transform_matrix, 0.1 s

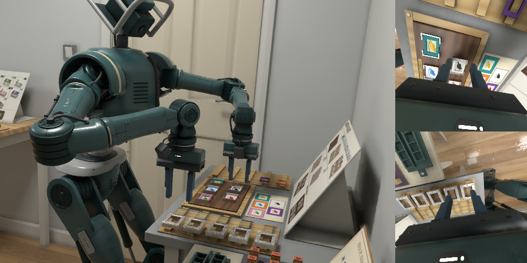R 354 -296 910, 0 -1 -100, -100 -1 0, 43. L 440 58 855, 0 0 -100, 100 0 0, 43. Base. Camera 648 -1158 1282, -28 93 -22, 95 30 6
right matrix: 0.011 -1.000 -0.004 0.354 -1.000 -0.011 -0.008 -0.296 0.008 0.004 -1.000 0.910; gripper: 0.043
left matrix: 0.003 1.000 0.004 0.440 1.000 -0.003 -0.003 0.058 -0.003 0.004 -1.000 0.855; gripper: 0.043
base: 0.000 0.000 0.000

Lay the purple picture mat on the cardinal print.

left matrix: 0.003 1.000 0.003 0.466 1.000 -0.003 0.003 0.104 0.003 0.003 -1.000 0.854
